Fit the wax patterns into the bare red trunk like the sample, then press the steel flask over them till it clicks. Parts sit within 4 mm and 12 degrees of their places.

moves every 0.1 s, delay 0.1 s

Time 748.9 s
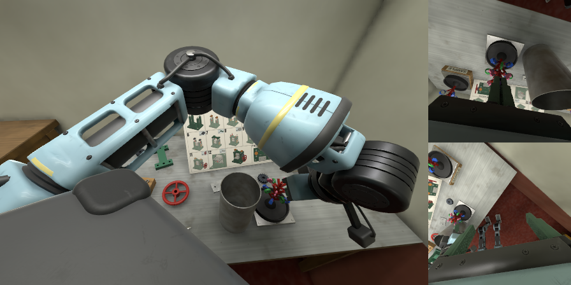C541 R616536279500600500581500441110e619517211 L552590302497591541400500493003e491523322 E536541

hold
hold
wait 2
L500500500
L500500499
L500500498
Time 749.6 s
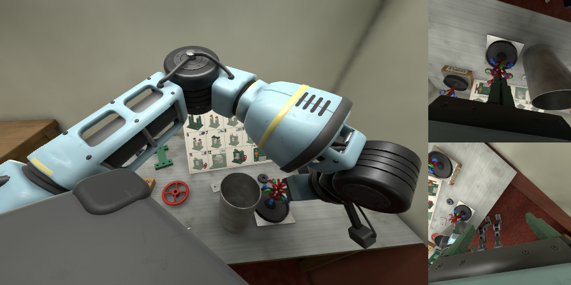C541 R616536279500600500581500441110e619517210 L552590302497591541400500493003e491523322 E536541

L500500499
hold
L500501501
L499502502
L499504503
L500504504
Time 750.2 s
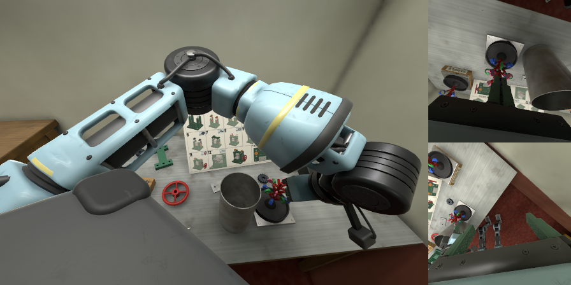C541 R616536279500600500581500441110e619517210 L552590302497591541400500493003e491523322 E536541

L500504504
L500503503
hold
hold
L500501501500500500518
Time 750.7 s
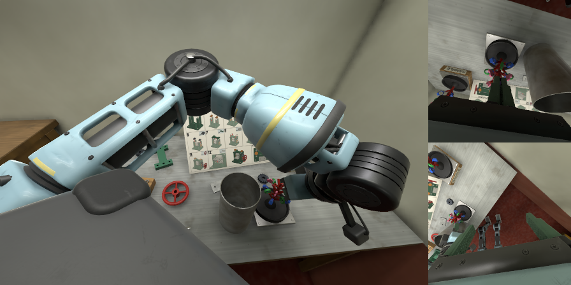C541 R616536279500600500581500441110e619517211 L552592304497591541400500493003e491524323 E536541

hold
hold
hold
L500498498
L500494494
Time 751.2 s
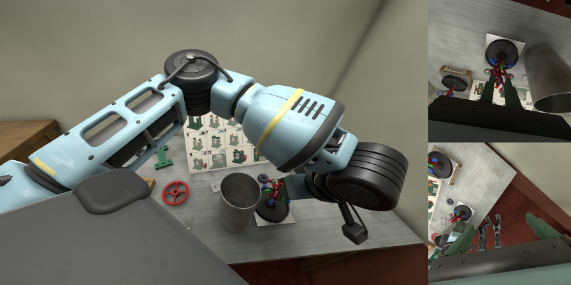C541 R616536279500600500581500441110e619517210 L552592304497591541400500493021e491524323 E536541

L500488489
L499480483499498500500
L492474482499494500500
L471477495496482500500e484486506
L451483511494470499500e463490521
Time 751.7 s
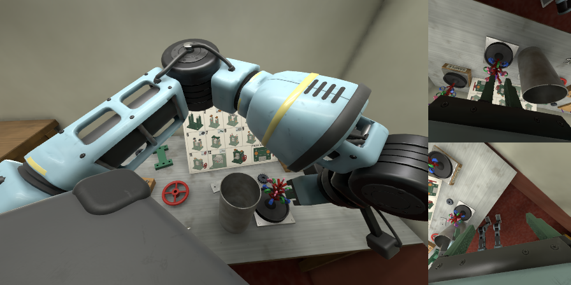C541 R616536279500600500581500441110e619517211 L549583297495592540401500486021e491520321 E536541

L440487522493463497500e447495529
L437489525493461496496e437497529
L437491525493460495500e430499525
L438491525494460495500e425503520
L438494525494460494500e420506513
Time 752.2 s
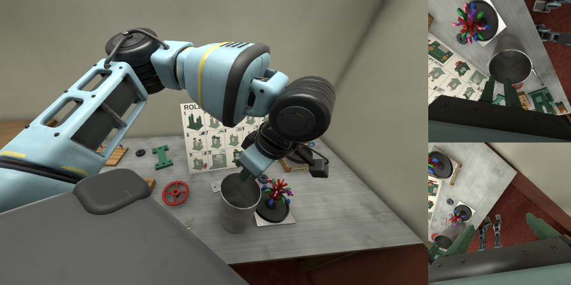C541 R616536279500600500581500441110e619517210 L517576308482596519432501427021e464517333 E536541

L438496526495459493500
L438498527497459493500
L439501527498460493500
L440503527499461493500
L441504527500460493500e423526472
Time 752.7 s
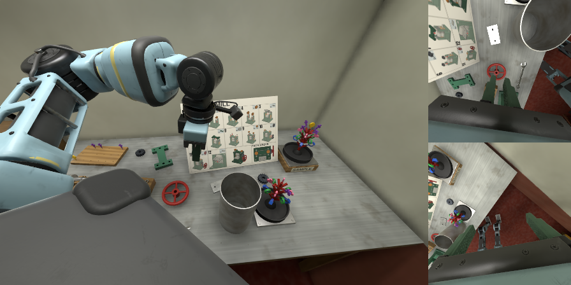C541 R616536279500600500581500441110e619517210 L485575322489599501500501400017e419524335 E536541

L441505528502460493500e428527464
L441506528503461493500
L441507529504461494500
L440507530505461494500
L440509530506460495500
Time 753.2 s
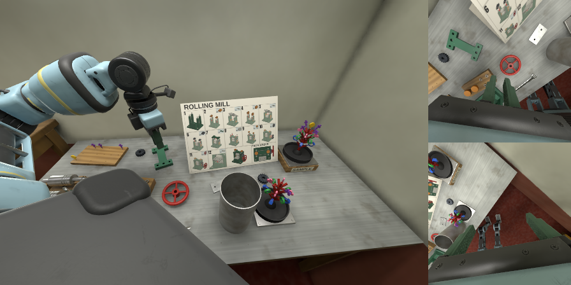C541 R616536279500600500581500441110e619517210 L453578337502600502568500426017e383540315 E536541

L439510530507460496500
L439510531507461498500e479524463
L438509531507461499500e485521469
L438509532508461500500e489516474
L437510531508460501500e492511479
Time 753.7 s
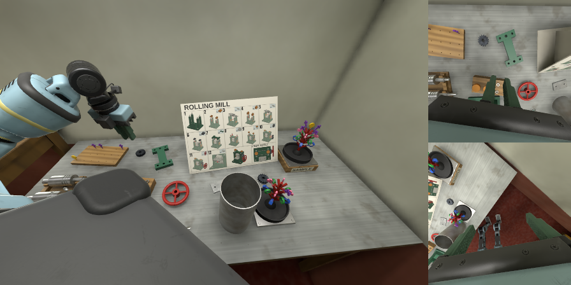C541 R616536279500600500581500441110e619517210 L420583353502599517600500491017e369555294 E536541

L437509531508460502500e495506486
L436509530508461503500e497501492
L436509530507461504500e499499498
L436509529507460505500e502497506
L436509529506460506500e504494512
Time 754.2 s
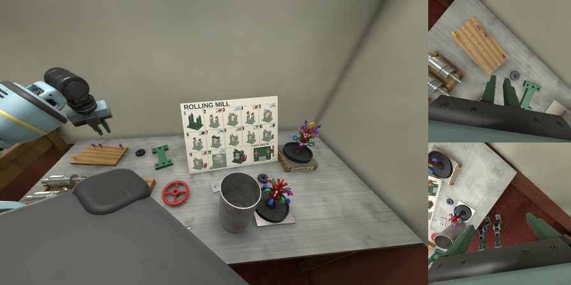C541 R616536279500600500581500441110e619517210 L383589370479595524575500566017e366558288 E536541

L436510528505461507500e507488521
L438513527503462508500e511486527
L443520525503464508500e514485531
L454532521502471506500e516486529
L467541515501479505500e517489529
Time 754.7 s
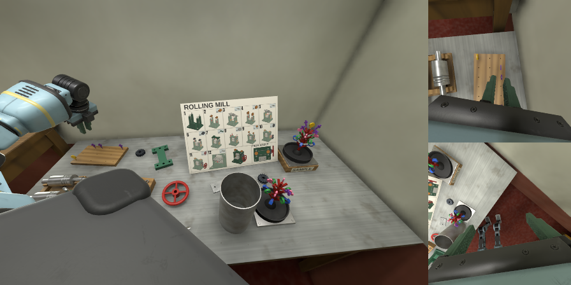C541 R616536279500600500581500441110e619517210 L352600382457590507518501598017e372551301 E536541

L482540510501488504500
L493534506501495502500
L499524503
L501515502
L501507501
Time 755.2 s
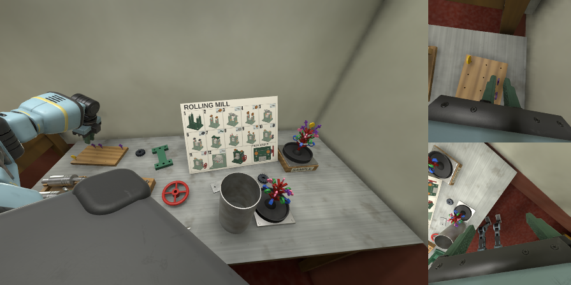C541 R616536279500600500581500441110e619517210 L346616384454589502507501600017e377549308 E536541

hold
hold
hold
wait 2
L500503501
L500507501
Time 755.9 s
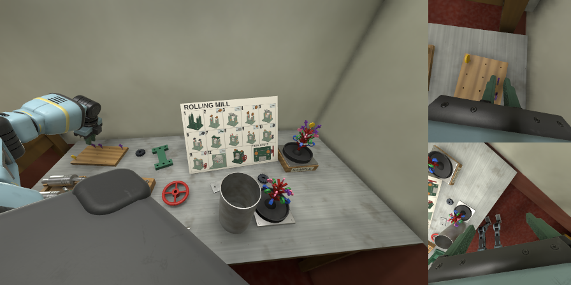C541 R616536279500600500581500441110e619517210 L347616384454589503507501600017e377549308 E536541

L500510501500500501500
L500511501
L500510500
L500507500
hold
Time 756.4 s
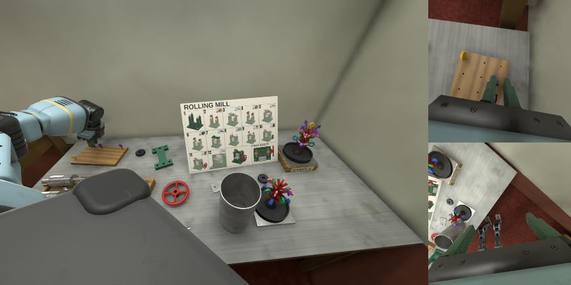C541 R616536279500600500581500441110e619517210 L347621384453588503507501600017e378549310 E536541

hold
hold
L500500500500500500483
hold
hold
hold
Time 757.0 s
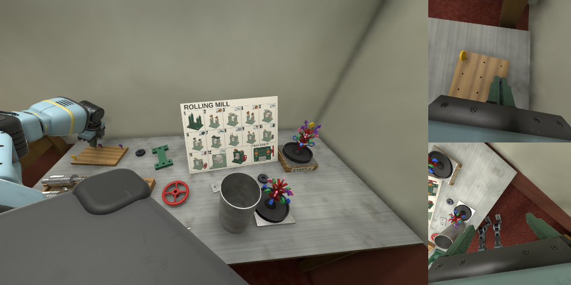C541 R616536279500600500581500441110e619517210 L347622385453588503507501600003e378549310 E536541

hold
hold
L500494500
L500485500
L500473499
L501463499
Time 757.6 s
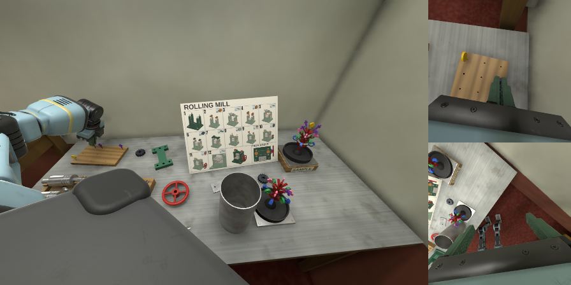C541 R616536279500600500581500441110e619517210 L347619385453588503507501600003e378549309 E536541

L508454496499501499500
L518449493499504498500
L534455487499507496500
L549467481499510494500
L559481477498512493500
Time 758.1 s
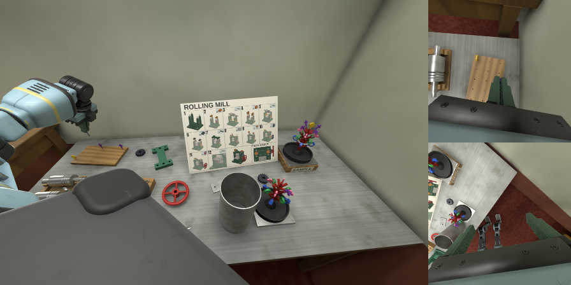C541 R616536279500600500581500441110e619517210 L355596382457590505513500599003e373549302 E536541

L564492475498513493500
L566497475497514492500e496506491
L566498475496514492500e499506497
L566498475496514492500
L567498474496514492500
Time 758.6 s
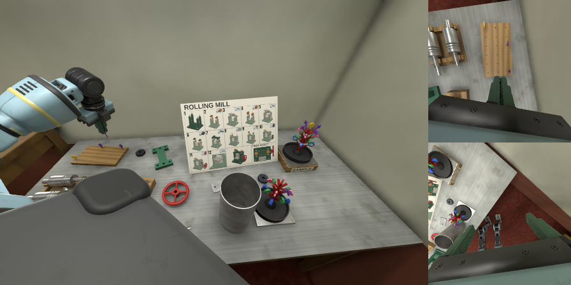C541 R616536279500600500581500441110e619517211 L391590368472595511538500592003e369553296 E536541

L568497475496514492500
L568498476495513493500
L568498477494513493500
L568497477494514493500
L569497478494514493500
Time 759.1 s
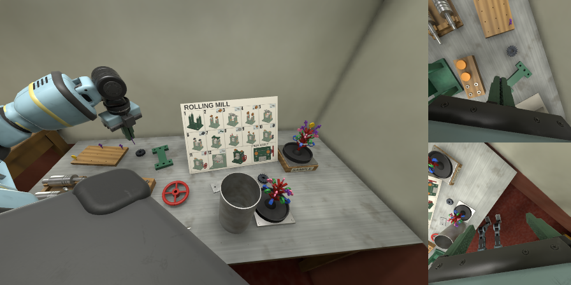C541 R616536279500600500581500441110e619517210 L426588356486599509560501580003e375547305 E536541

L569497479494514493500
L569497481494514493500
Re500501500 L569497481494514494500e536479534
L570497482493514494500e542477534
L570496484493513494500e546478532
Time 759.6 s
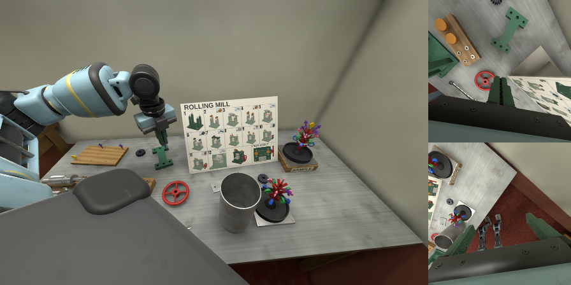C541 R617536279500600500581500441110e619517211 L459586347498600503577500564003e388540320 E536541

L569497484492513495500e552480530
L569497485493514496500
L570497486493514496500
L569497487492513496500
L569496488492513496500
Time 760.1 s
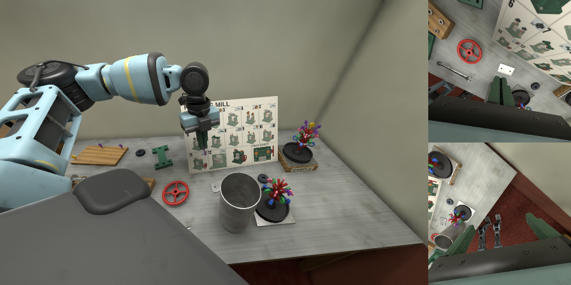C541 R616536279500600500581500441110e619517211 L498583338505599488591501541003e422529337 E536541

L568496489492513496500e566494510
L568496489493514497500
L567496488493513497500
L563499486493512498500
L557503485493511498500
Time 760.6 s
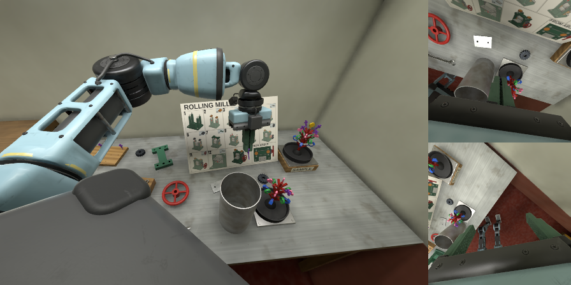C541 R616536279500600500581500441110e619517211 L534581332505596473598500518003e458529338 E536541

L541511482495508499500e544509490
L524518480498504499500e524508494
L510517483499502499500e509507498
L502513489
L500506495500500500500
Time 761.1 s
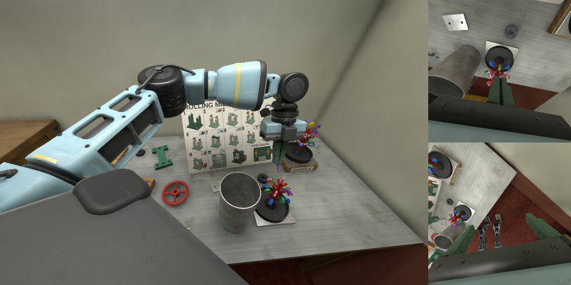C541 R616536279500600500581500441110e619517211 L550588323503594466600499507003e471534335 E536541

hold
hold
hold
hold
L500501500
L500503499501500501500
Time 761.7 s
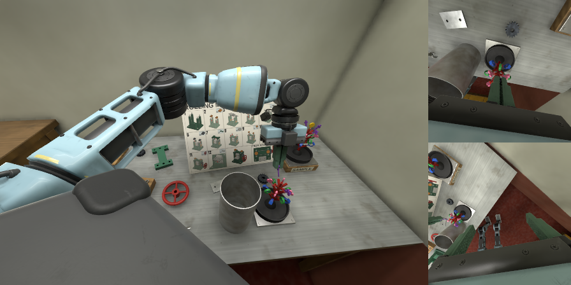C541 R616536279500600500581500441110e619517211 L550589322503594467600500507003e471534335 E536541

L500504498
L500503498
L500502498
L500502498
L500502499
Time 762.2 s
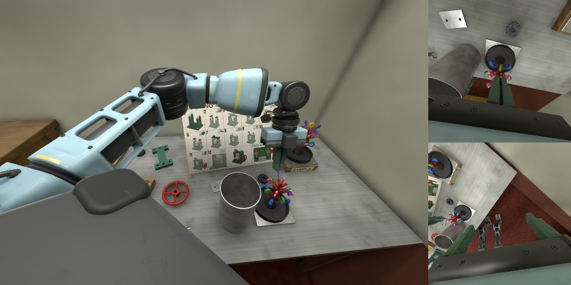C541 R616536279500600500581500441110e619517211 L550590321502595467600500507003e472534335 E536541

L500502499
L500503498
L500503497
L500505496
L500506495
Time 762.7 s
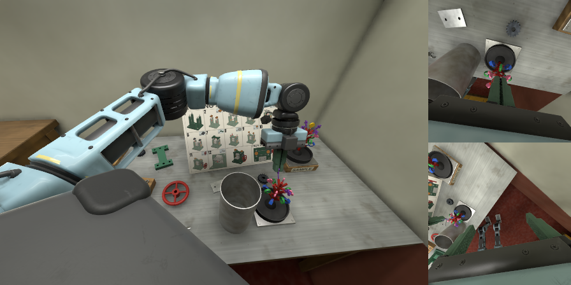C541 R616536279500600500581500441110e619517211 L550591321502595467600500507003e472535335 E536541

L500504497
L500501499
hold
hold
L500500500500500500518
hold
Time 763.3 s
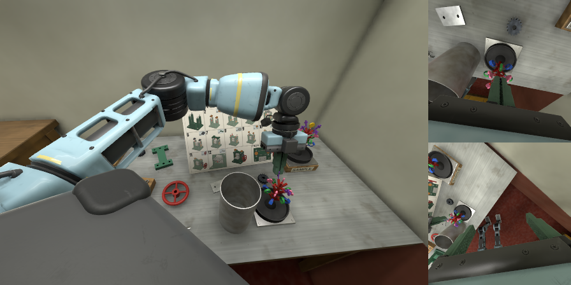C541 R616536279500600500581500441110e619517211 L550592319502594467600500507003e472535335 E536541

hold
hold
L500497503
L500492507
L498484514500499500500
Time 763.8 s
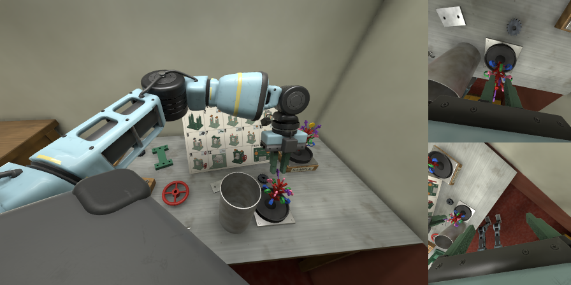C541 R616536279500600500581500441110e619517211 L550592320502594467600500507021e472535335 E536541

L495477521
L480479523502496500500
L459489519505492501500e455486510
L442498516507488501500e437487511
L434502513508487502500
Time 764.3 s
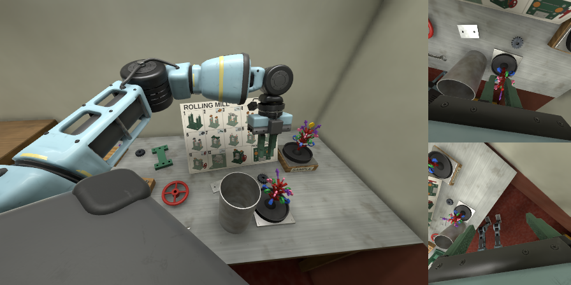C541 R616536279500600500581500441110e619517211 L534583331505596474598500518021e454529339 E536541

L433504512508486502496
L433506512507486503500
L432505512507486504500e435502490
L432505512507486504500e438503486
L432505512507486504500e438507481
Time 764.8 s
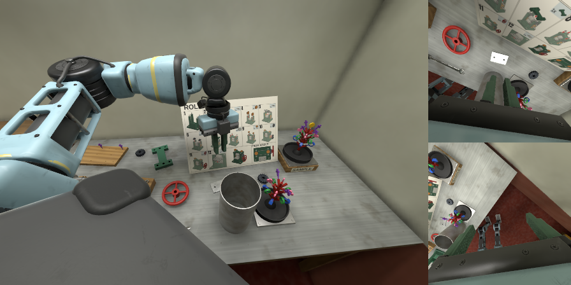C541 R616536279500600500581500441110e619517211 L498586337505599489590500543017e418529336 E536541

L432504514507486505500
L431505515506486505500
L432504517506486505500
L432505518506486506500
L432504518506486507500
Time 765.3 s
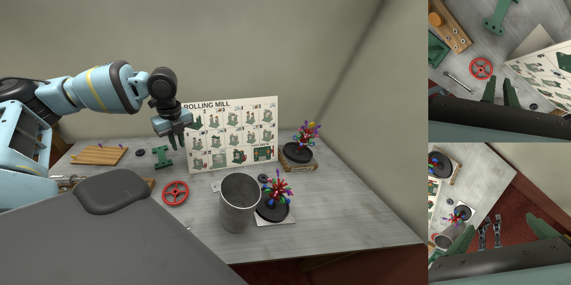C541 R616536279500600500581500441110e619517210 L462588345499600502576500565017e389539321 E536541

L432504520506486507500
L432504521506486507500
L432504522505486507500
L432504524505486507500
L433504525504486508500e487513478
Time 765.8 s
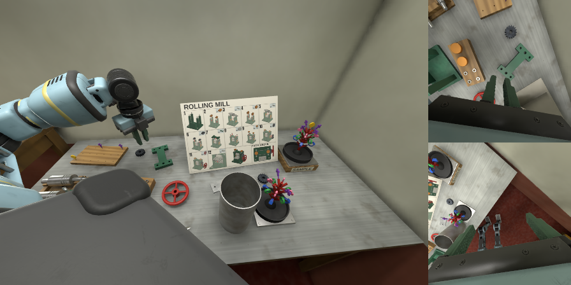C541 R616536279500600500581500441110e619517211 L429589355487599509559500581017e376547307 E536541

L433503526504486508500e491511484
L434503527504486508500e493508487
L434504528503486508500e496502493
L434504528503486508500e499500498
L434503528503486509500e502498504
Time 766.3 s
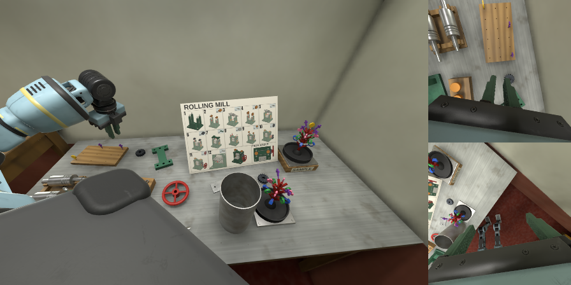C541 R616536279500600500581500441110e619517211 L391592370470595510533501594017e370552298 E536541

L435505528502486509500e505496509
L436509527502486509500
L442518525502488508500
L453533520501490507500
L469540514501493505500
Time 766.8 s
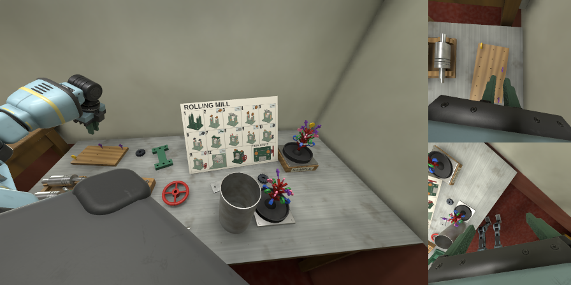C541 R616536279500600500581500441110e619517211 L359601382456590503510502600017e374549304 E536541

L484540508
L495532505501499501500
L499521502
L500511501
L500505500
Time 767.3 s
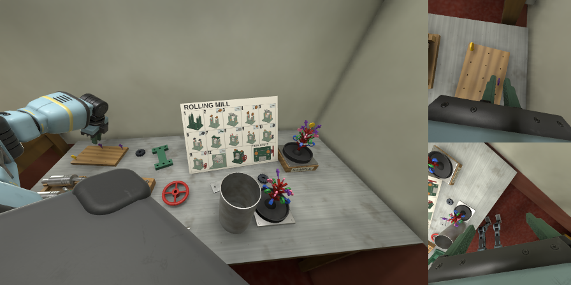C541 R616536279500600500581500441110e619517210 L355615384453588502506501600017e376548308 E536541

hold
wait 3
L500504501
L501508502
L501511502
L500512500
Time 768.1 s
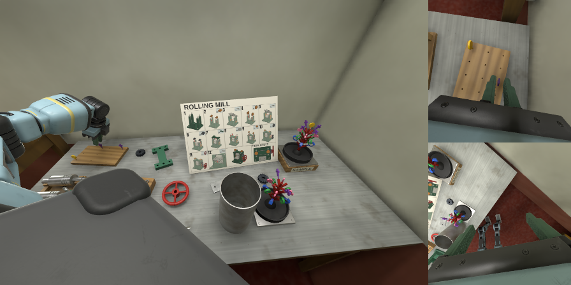C541 R616536279500600500581500441110e619517211 L355618384453588502507501600017e377548309 E536541

L499510500
L500507500
hold
hold
L500500500500500500483
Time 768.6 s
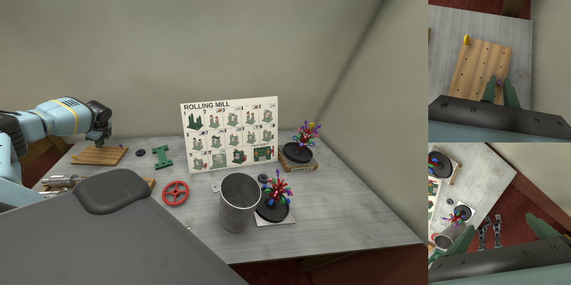C541 R616536279500600500581500441110e619517210 L355622384454589502507501600017e378548310 E536541

hold
hold
hold
hold
hold
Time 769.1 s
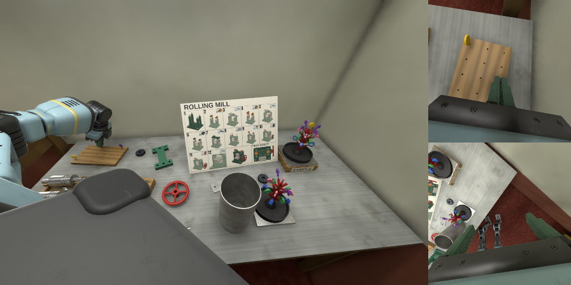C541 R616536279500600500581500441110e619517211 L355622384454589502507501600003e378548310 E536541

L500493500
L500485500
L500474500
L501464499500501500500
L508453497500504499500
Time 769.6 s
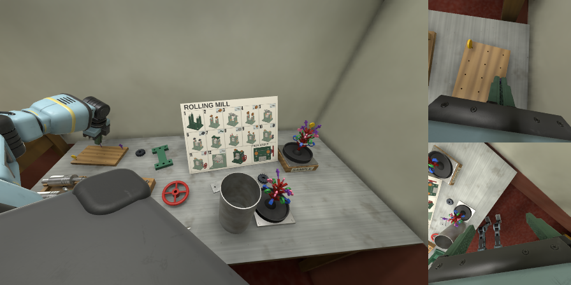C541 R616536279500600500581500441110e619517210 L355616384454588503507501600003e377548308 E536541

L518448494499507499500e492504487
L535455489499513497500e491508485
L550467485499520496500e490509484
L560481482498524495500e492506486
L565492480497525494500e495505491
